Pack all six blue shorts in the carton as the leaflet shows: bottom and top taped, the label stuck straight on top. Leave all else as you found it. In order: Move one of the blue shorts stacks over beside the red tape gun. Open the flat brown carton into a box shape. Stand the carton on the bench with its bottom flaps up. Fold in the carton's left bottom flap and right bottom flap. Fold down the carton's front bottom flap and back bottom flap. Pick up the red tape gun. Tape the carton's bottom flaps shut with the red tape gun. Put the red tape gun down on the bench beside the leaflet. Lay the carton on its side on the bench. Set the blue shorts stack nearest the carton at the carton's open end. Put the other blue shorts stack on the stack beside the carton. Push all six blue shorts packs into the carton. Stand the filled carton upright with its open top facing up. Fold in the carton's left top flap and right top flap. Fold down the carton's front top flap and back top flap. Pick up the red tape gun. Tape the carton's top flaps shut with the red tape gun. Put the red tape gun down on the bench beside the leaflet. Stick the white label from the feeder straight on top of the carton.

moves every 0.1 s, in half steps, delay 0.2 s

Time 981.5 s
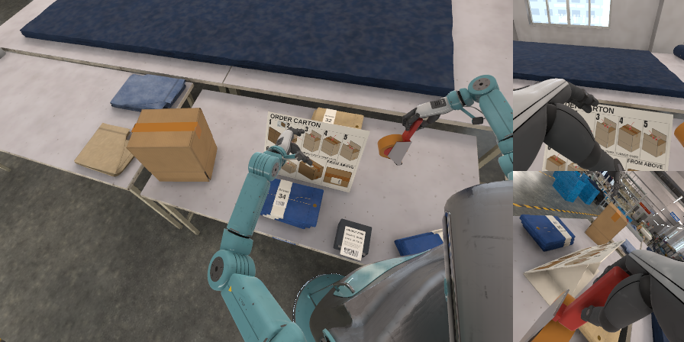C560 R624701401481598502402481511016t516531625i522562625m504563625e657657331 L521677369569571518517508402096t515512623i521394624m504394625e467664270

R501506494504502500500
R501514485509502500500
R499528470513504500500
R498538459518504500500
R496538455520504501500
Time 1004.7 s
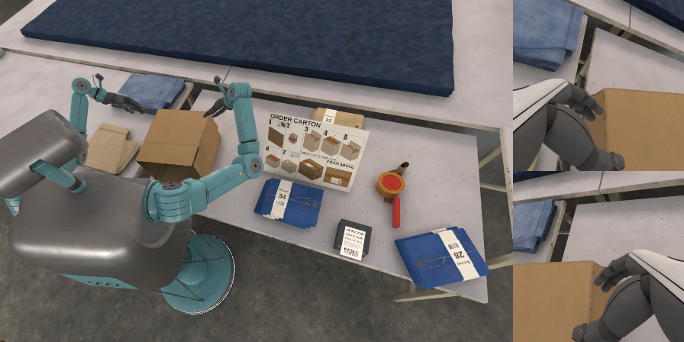C560 R426703436414545477516568571064t515507624i521586625m504586625e470698364 L339703449576545453495432427064t515493624i522414626m504414625e287697390

R500500500 B497495500
B491487500
B485477500
B480468501
B475461501
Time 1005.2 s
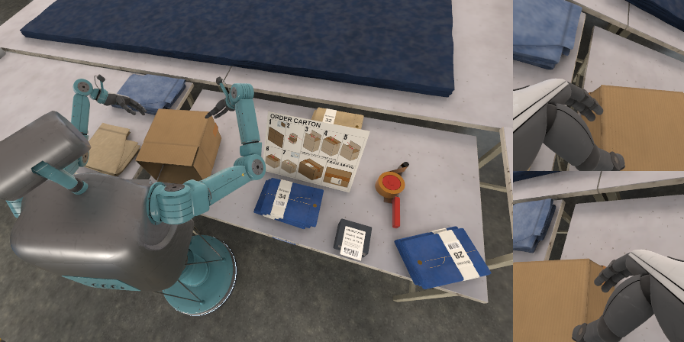C560 R430703434414545477516568571064t515507624i521586625m504586625e472698363 L342703447576545452494432427064t515493624i522414626m504414625e289697388

B471455500
B468451500
B466448501
B465446501
B465446501
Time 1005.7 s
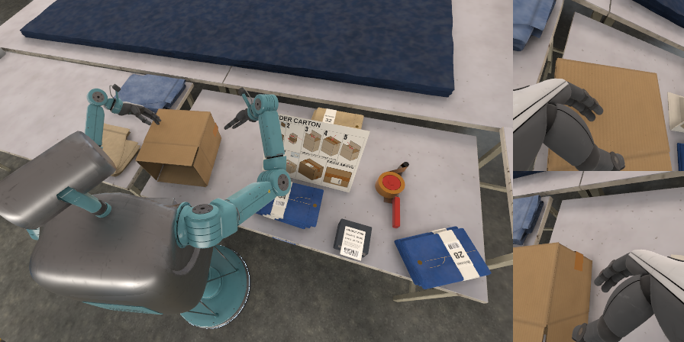C560 R456703414414545477516568572064t515507624i521586625m504586625e499698343 L368703427576545453495432427064t515493624i522414626m504414625e316697367

B466449501
B469453500
B473457500
B477464501
B481472501
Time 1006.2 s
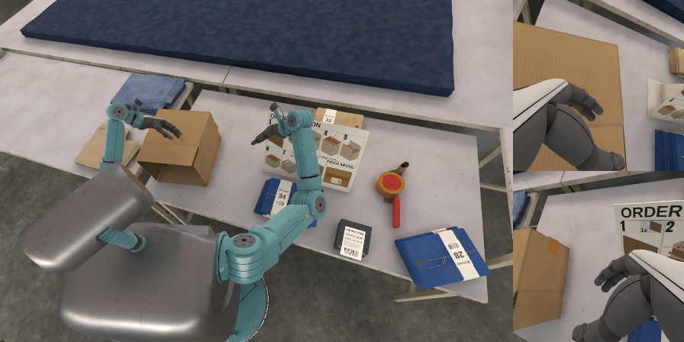C560 R480703396414545477516568572064t515507624i521586625m504586625e521698326 L393703408576545453495432427064t515493624i522414626m504414625e338697351

B487480500
B493489500
hold
hold
hold
